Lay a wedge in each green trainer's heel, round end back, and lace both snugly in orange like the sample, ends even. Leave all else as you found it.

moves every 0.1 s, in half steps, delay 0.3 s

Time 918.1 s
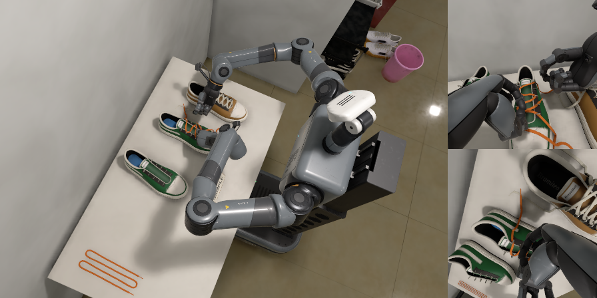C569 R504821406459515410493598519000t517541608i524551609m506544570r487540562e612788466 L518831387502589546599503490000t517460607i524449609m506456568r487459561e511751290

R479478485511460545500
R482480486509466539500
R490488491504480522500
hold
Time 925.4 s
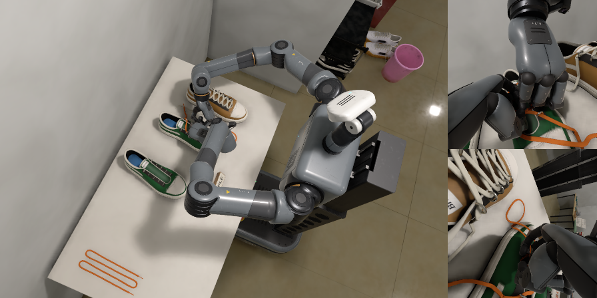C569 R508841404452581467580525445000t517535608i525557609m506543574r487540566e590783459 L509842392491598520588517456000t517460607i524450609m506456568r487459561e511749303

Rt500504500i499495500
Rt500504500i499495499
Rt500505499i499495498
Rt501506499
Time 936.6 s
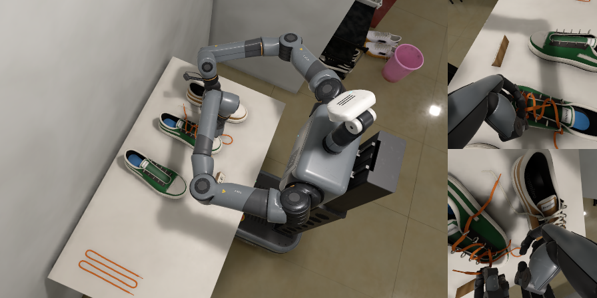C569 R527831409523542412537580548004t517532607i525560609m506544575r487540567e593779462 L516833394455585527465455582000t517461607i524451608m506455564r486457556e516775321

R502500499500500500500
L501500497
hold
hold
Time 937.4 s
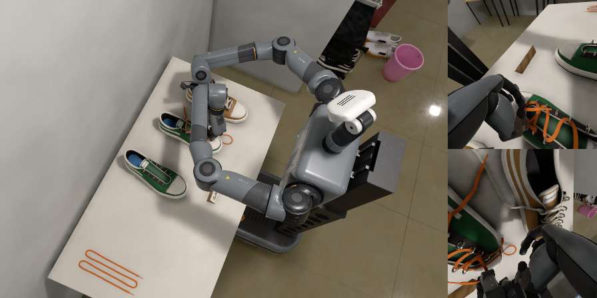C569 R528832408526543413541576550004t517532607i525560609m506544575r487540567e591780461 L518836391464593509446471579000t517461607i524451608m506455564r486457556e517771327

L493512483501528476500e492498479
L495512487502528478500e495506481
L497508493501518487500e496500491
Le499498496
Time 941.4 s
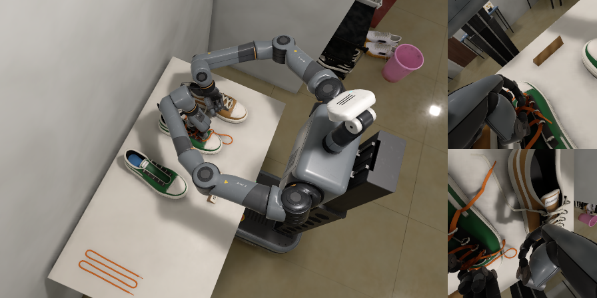C569 R526832407531556423517576562000t517539608i524551609m506544573r487540565e589776461 L506833392488599510410484542003t518468608i525439609m506457575r487460567e515773320

R481494484526458546500r500501498 L465488475551502482500
R481494484527458547500 L465488477550502485500
R481496484527458547500 L474492482539500489500
R483496483526458546500 L488496492519500495500
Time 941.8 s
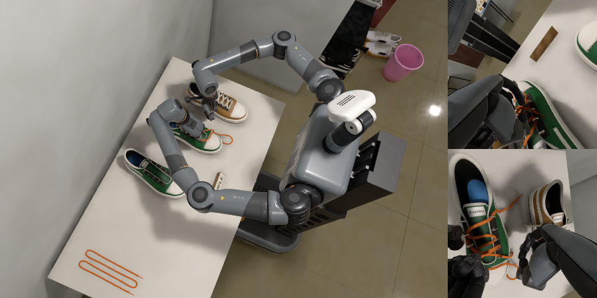C569 R520831404528580447470559574000t517539608i524551609m506544569r487541562e588770462 L499829388499590544409481537003t518468608i525439609m506457575r487460567e513778302

R482500481524458546500
R481508478524458546500
R482514475526458546500
R480518471527458547500
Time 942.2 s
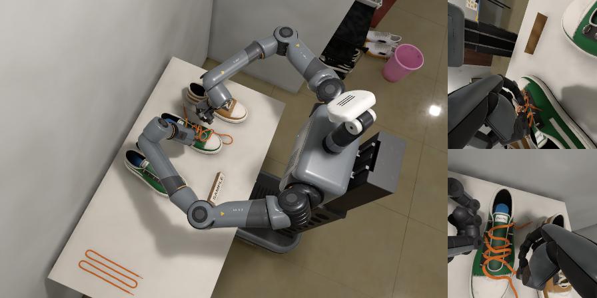C569 R516831402513594470435531569000t517539608i524551609m506544569r487541561e589766463 L496828386503580559408479533003t518468608i525439609m506457575r487460567e514781295

R481520473524460544500
R482522477520466540500
R488526485515476527500i500497499
R491532493507490512500t501504498i500495498m500500499
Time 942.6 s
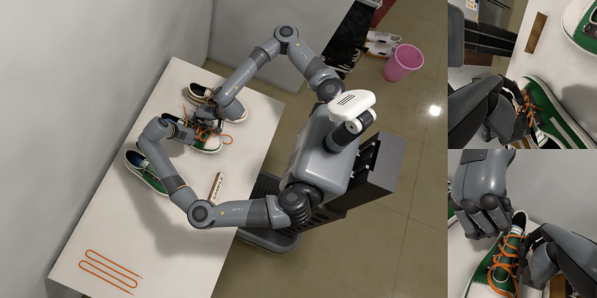C569 R510835396482598491410488543000t517539608i524551609m506544569r487541561e589767463 L496828386503581559408479533003t518468608i525439609m506457575r487460567e514781296

R490528502501498504500i500495497m500500497r500501498
R488516507r500500497
R484502508m500500497r500501497
R483496511m500500497r500501498
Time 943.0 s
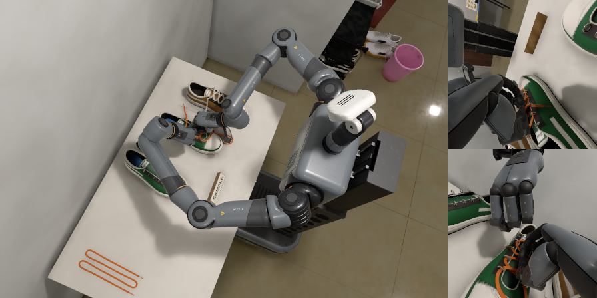C569 R507841395471596495409474531000t517539607i524550609m506544568r487541561e589771462 L496828386503581559408479534003t518468608i525439609m506457575r487460567e514781296

R487496510m500501498r500501498
R493498505i500496498
Rt501502499i500498499m500500501r500500501
Rt500502499m500500502r500499502
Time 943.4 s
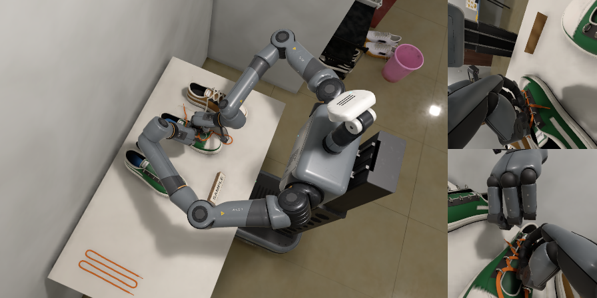C569 R504841396471596495409474531000t517539607i524549608m506544564r486543558e589771462 L496828386503581559408479533003t518468608i525439609m506457575r487460567e514781296

Rm500499503r500499503
Rm500500503 L499510498503502503500
Rr500500502 L498528494507504508500
L497540493511504511500
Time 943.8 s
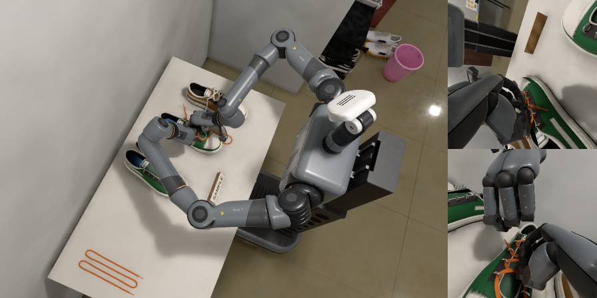C569 R504841397471596495409474531000t517539607i524550609m506544566r487542558e589771462 L496828386503581559408479533003t518468608i525439609m506457575r487460567e514781296

L497542493511504513500
L497538497509502512500
L497530503505502509500
L499526509504502505500
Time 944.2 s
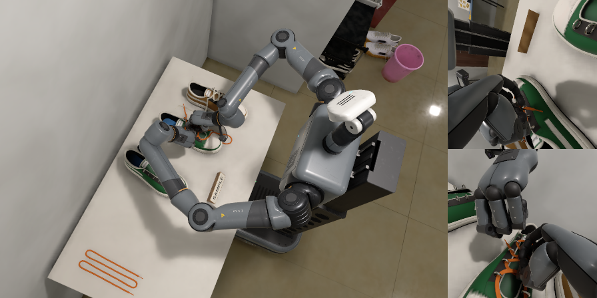C569 R504841397471596495409474531000t517539607i524550609m506544568r487542561e589771462 L495835385499576564411470534003t518468608i525439609m506457575r487460567e516784292

L499520513
L501516513
L500512511
L500508506
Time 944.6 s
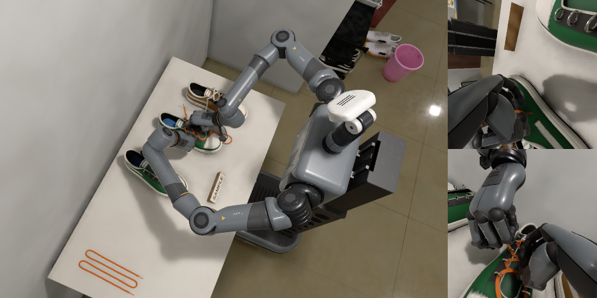C569 R504841397471596495409474531000t517539607i524550609m506544568r487542561e589771462 L494840386497574567413465534003t518468608i525439609m506457575r487460567e517786292

hold
L501500502
hold
hold
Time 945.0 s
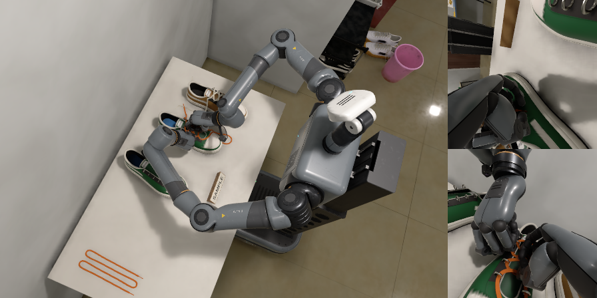C569 R504841397471596495409474531000t517539607i524550609m506544568r487542561e589771462 L494843388497574567413465534003t518468608i525439609m506457575r487460567e517787294

Rt501503499 Lt500495500i500505500
hold
Lt500495500i500506499
Ri500497498 Lt500497500i500506499
Rm500500499r500500499 Lt500497500i500505500
Lt500497500i500505500
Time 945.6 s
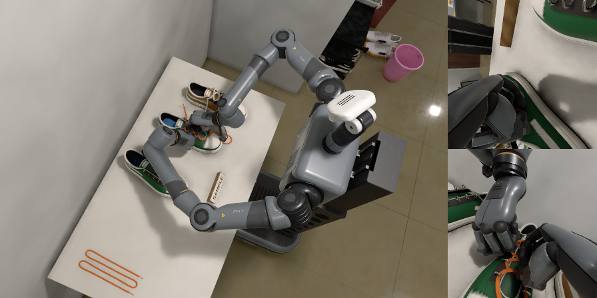C569 R504841397471596495409474531000t517539607i524550609m506544568r487542561e589771462 L494843389497574567413465534000t518464608i525443609m506457575r487460567e517787294

Lt500496500i500505499
Lt500495499i500505498
Rm500500499r500500499 Lt500495499
Lt500498498i500503498m500500499
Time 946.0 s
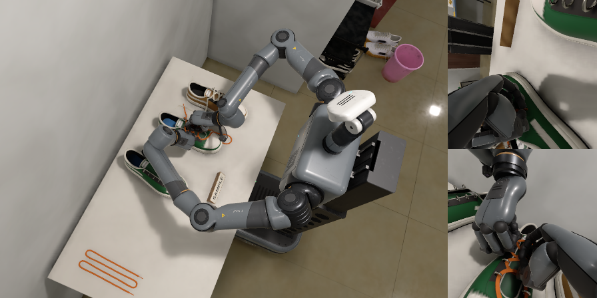C569 R504841397471596495409474531000t517539607i524550609m506544567r487542560e589771462 L494843389497574567413465534000t517461609i524449610m506457575r487460567e517787294

Rt501504498 Lt501495497i500505497m500500497r500500497
hold
R503490501m500500499 Li500505497m500500497r500500497
R507472502498502501500i500496498r500500499 Lm500500497r500500497
R513464501492508501500 L499496496501504504500m500500497r500500497
R519470499481514501500 L495488491508510510500m500500497r500500497
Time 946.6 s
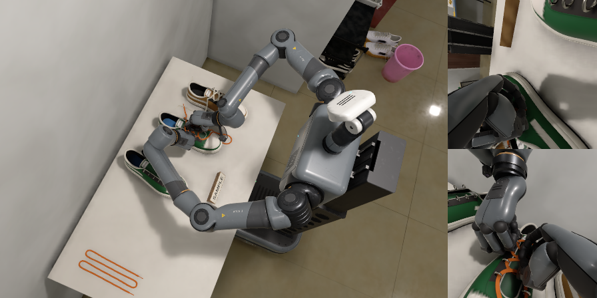C569 R504839397471596495409474532000t517540607i524549608m506544566r487542559e589771462 L494843388497574567413465534000t517460608i524450609m506456572r487460564e517787294

R523476498473520502500m500500499r500501499 L489482489516518519500m500500497r500500497
R528480495468526502500t502504498r500501499 L486484491522528528500m500500497
R529482493465530503500m500501498r500501499 L483484494526534533500m500500497r500499497
R529486493463530504500 L481484496528536534500m500500497
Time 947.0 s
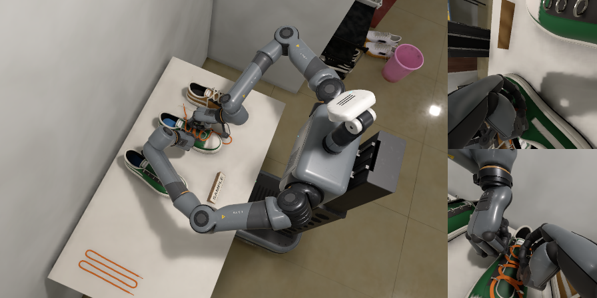C569 R507833396469594486413478543000t516540607i524549609m506544565r487542558e593769464 L493840387496570572419456538000t517460608i524450609m506456569r487460560e517786291

R522490496473522502500r500500499 L483480500528538534500
R510494498487510501500t501502499i500498499 L486476503529538536500m500499498r500499499
R502498499i500499499m500499502r500499501 L489474504529536536500
Rt501501499m500499503r500499503 L489474504528536534500r500499499
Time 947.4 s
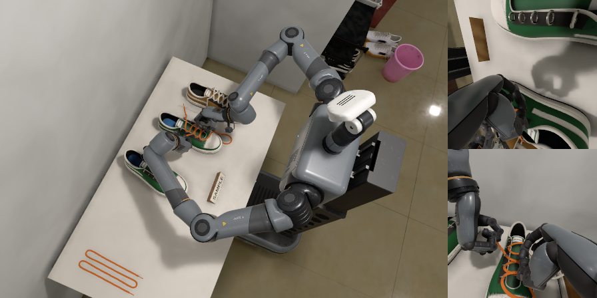C569 R513830394462588470424489564000t517540607i524549609m506545563r486543557e598772466 L489836387502553584445430545000t517460608i524450609m506456565r487459557e518786284

Ri500499499m500499504 L492470507528536534500
Ri500499499r500499503 L495470510529536536500
Rm500500502 L498470511531538535500
L501472513528538534500
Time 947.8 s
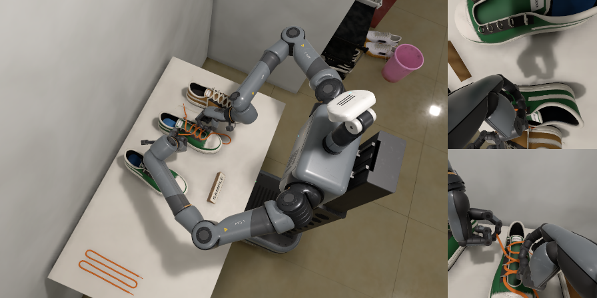C569 R513830394462587469425490565000t517539607i524550608m506544567r487542559e599772467 L487828389517534592483409537000t517460608i524450609m506455564r486458556e519786279

Rm500500501 L503472514529536536500
Ri500499499 L504474516531536535500
L504476516529538536500
L505476518529538536500
